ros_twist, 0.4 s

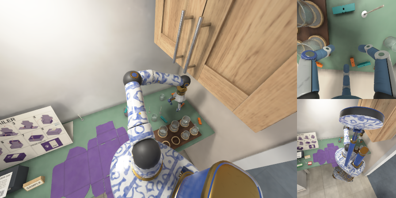R 111 -462 891, -1 0 -100, 58 -82 -1, 68, tips 0 -42 147, 36 21 147, -36 21 147. Base. Head -54 50. Camera -15 89 1591, 38 -52 -77, -81 -59 0

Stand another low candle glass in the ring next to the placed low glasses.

twist: {linear: {x: 0.258, y: -0.112, z: -0.032}, angular: {x: 0.01, y: -0.01, z: -0.12}}
gripper: {position: 0.068}
thumb: {thumb_x: 0.000, thumb_y: 0.000, thumb_z: 0.000}
index: {index_x: 0.000, index_y: 0.000, index_z: 0.000}
middle: {middle_x: 0.000, middle_y: 0.000, middle_z: 0.000}
cmd_vel: {linear: {x: 0.000, y: 0.000}, angular: {z: 0.000}}
head: {pan: 0.00, tilt: 0.00}
